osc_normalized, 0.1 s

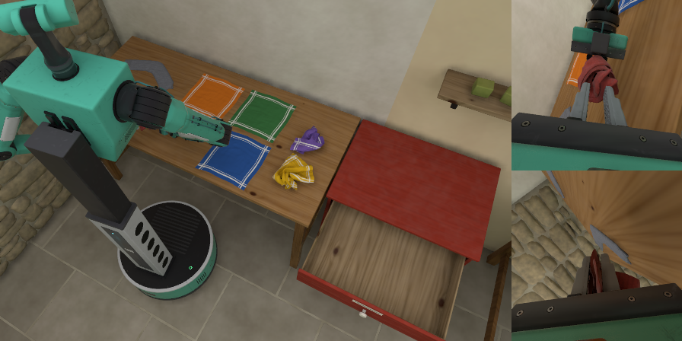R 439 118 886, 35 88 -32, -48 -13 -87, 13. L 335 153 938, 70 -64 -32, -49 -11 -86, 21. Base. Camera -537 -849 2385, 48 20 -85, 34 -94 -4

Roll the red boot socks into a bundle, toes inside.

[0.000, 0.000, 0.000, 0.000, 0.000, 0.000, 0.82, 0.001, 0.000, -0.007, 0.036, -0.041, -0.079, 0.63, 0.000, 0.000, 0.000]
